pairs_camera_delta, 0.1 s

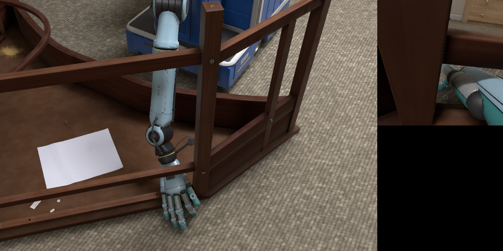R 8 260 1520, 42 64 64, -3 72 -70, 7, tips 66 124 88, 29 115 148, 5 183 121, -21 172 116, -47 147 101. Camera 1287, 2 -69 -72

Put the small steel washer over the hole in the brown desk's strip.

position x=+5 y=-1 z=-2 rotation rx=+1.2 ry=+1.3 rz=+0.1 grip=-4 thumb thumb_x=+0 thumb_y=+0 thumb_z=+0 index index_x=+3 index_y=-8 index_z=+2 middle middle_x=+0 middle_y=+0 middle_z=+0 ring ring_x=+0 ring_y=+0 ring_z=+0 little little_x=+0 little_y=+0 little_z=+0
